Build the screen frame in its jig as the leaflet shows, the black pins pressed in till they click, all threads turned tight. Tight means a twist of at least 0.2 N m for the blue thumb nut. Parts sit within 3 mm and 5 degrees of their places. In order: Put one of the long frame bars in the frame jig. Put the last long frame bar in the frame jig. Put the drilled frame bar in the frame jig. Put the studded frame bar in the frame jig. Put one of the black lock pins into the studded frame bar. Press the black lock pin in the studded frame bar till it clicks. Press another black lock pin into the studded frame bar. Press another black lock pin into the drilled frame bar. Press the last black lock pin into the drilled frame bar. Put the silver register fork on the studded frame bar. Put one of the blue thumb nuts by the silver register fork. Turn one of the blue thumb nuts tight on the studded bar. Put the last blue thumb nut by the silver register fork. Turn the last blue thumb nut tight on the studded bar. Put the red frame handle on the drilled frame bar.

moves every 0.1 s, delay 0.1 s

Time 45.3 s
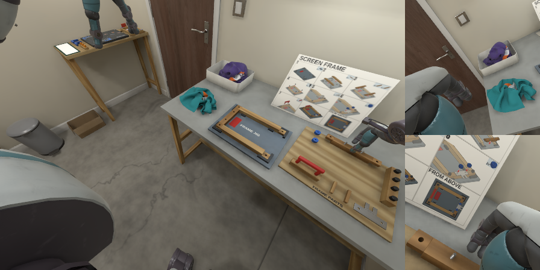C552 R678636340500600499573500568040t521528653i530588655m506588654e654572208 L432538380501600501454501411119t521513652i530370654m506370654e346552304

R499511500t500502500i500498500m500499500
R499512500t500505500i500494500m500495500
R500510500t500505500
R501506500t500505500i500494500m500495500
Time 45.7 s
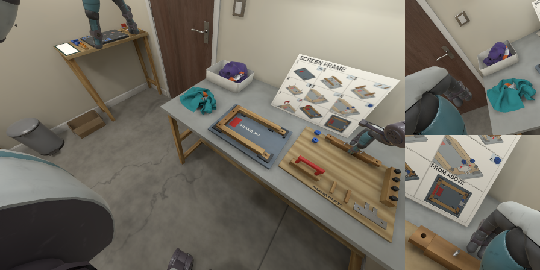C552 R677639340500600499573500568037t521529653i530586655m506587654e653574208 L432538380501600501454501411119t521513652i530370654m506370654e346552304

R500503500t500504500i500494500m500495500
Rt500504500i500494500m500495500
R500501500t500499500i500500499m500495500
Rt500505499i500496499m500500499
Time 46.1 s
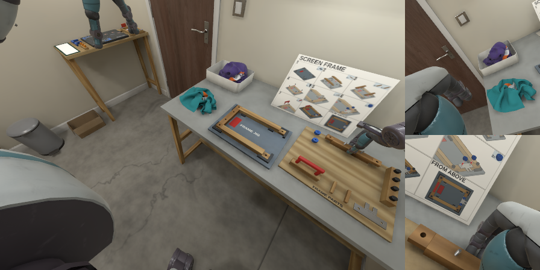C552 R678641340500600499573500568027t521533654i530580655m506581655e653575208 L432538380501600501454501411119t521513652i530370654m506370654e346552304

Rt501515496i500491497m500498498
Rt502524493i499485496m500495498
R500500500t502524493i499485495m500494498
R500497500i499484495m501493498
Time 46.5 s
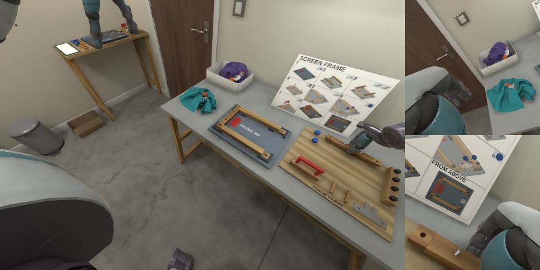C552 R678641340500600499573500568025t521535653i530579655m506581654e653575208 L432538380501600501454501411119t521513652i530370654m506370654e346552304

R500492500
R500485500t503523493
R500481500
R500486500
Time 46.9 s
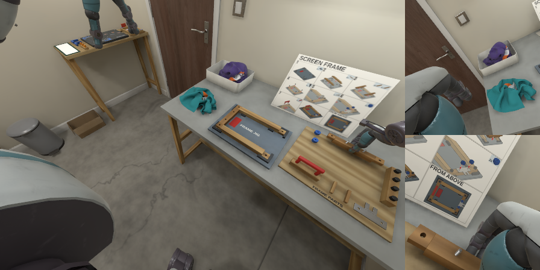C552 R677637340500600499573500568025t521535653i529579655m506580654e653574208 L432538380501600501454501411119t521513652i530370654m506370654e346552304

hold
hold
hold
R487491502500493500500e503492496
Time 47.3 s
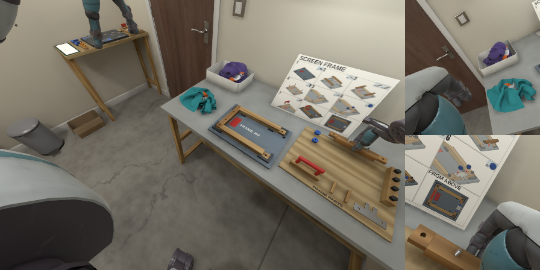C552 R677635340501600499573500568025t521535653i529579655m506580654e653573207 L432538380501600501454501411119t521513652i530370654m506370654e346552304

R472483503500484499500
R456481504499477499500
R446486505498472500500
R441490507498469500500
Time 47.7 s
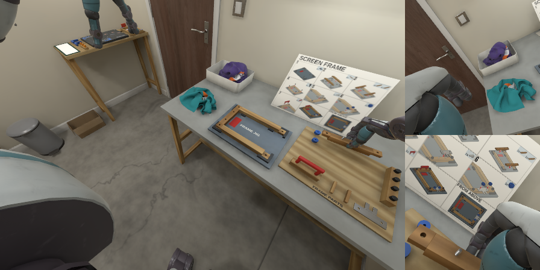C552 R664629342502600499554500584025t521535653i529579655m506580654e655570206 L432537380501600501454501411119t521513652i530370654m506370654e346552304

R440494507497467500500e500496507
R440496507497467501500e500496510
R440496507497468502500e499497513
R439498506497468502500
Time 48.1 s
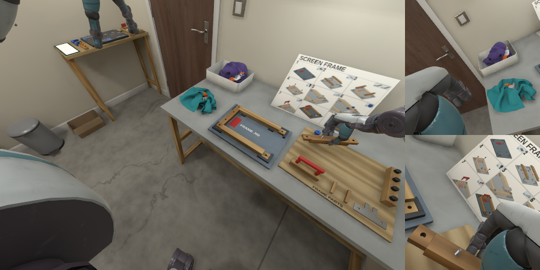C552 R639626344504600496510504599025t521535653i529579655m506580654e655568208 L432538380501600500454501411119t521513652i530370654m506370654e346552304

R439498507497467502500
R439502507496467502500
R439503507496468502500
R439505507496468503500e488507536
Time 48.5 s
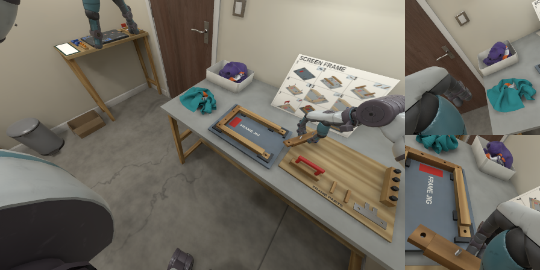C552 R614626347505600493464508593025t521535653i529579655m506580654e652570217 L432538380501600501454501411119t521513652i530370654m506370654e346552304

R442508506496469503500e486507538
R452512506497474502500e486509533
R464516504497481502500
R481511502498490502500
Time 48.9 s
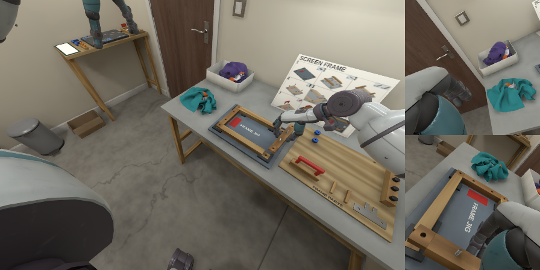C552 R592631349506599491430511570025t521535653i529579655m506580654e647573232 L432538380501600500454501411119t521513652i530370654m506370654e346552304

hold
hold
hold
R500505500
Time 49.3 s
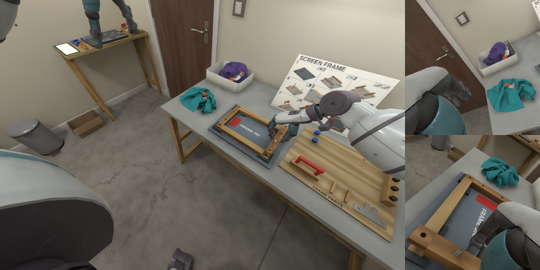C552 R589632350505599490426511566025t521535653i529579655m506580654e645575236 L432538380501600501454501411119t521513652i530370654m506370654e346552304

R500510500500501499500
R500510500
R500506501
R501503501t504523493i500484495m500493497
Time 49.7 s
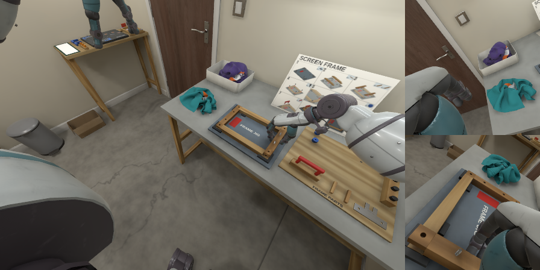C552 R589636349506599490426512567025t521535653i529579655m506580654e645576235 L432538380501600500454501411119t521513652i530370654m506370654e346552304

R501502502501500499500
R500501501502500498500
R499502500503500498500
R498502500503500500500
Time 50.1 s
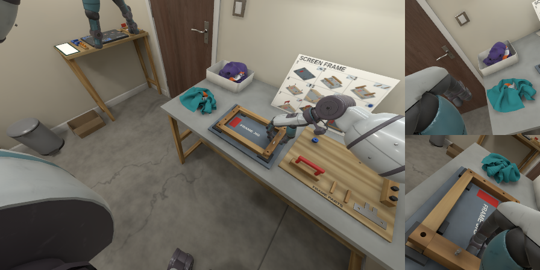C552 R589637350508599492427512567024t522535653i530579655m506580654e644577235 L432538380501600501454501411119t521513652i530370654m506370654e346552304

R497501500503500502500
R498501500503500503500
R500501499504500504500
R501503498504500505500
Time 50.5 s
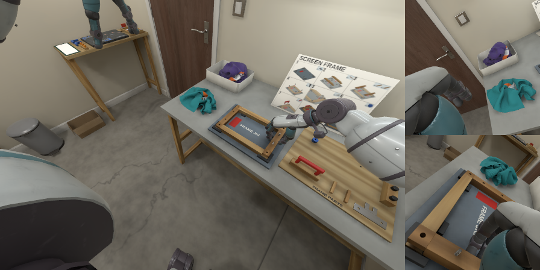C552 R588637350505600496426506567025t521535653i530579655m506580654e645578233 L432538380501600501454501411119t521513652i530370654m506370654e346552304

R501505498503500504500
R501506499502500502500
R501504499502500502500
R501502499501500501500
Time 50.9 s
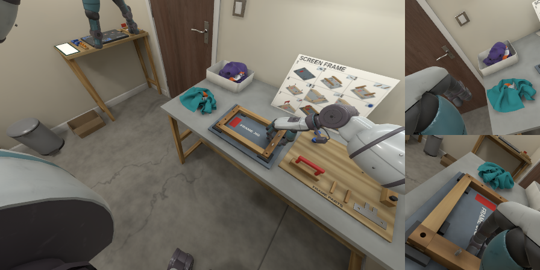C552 R589639350500600500426500567024t522535653i530579655m506580654e645581229 L432538380501600501454501411119t521513652i530370654m506370654e346552304

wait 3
Rt502512497i500492498m500497499
Rt501500500i500499500m500499500
R500499500t500499500i500501500m500501500
hold
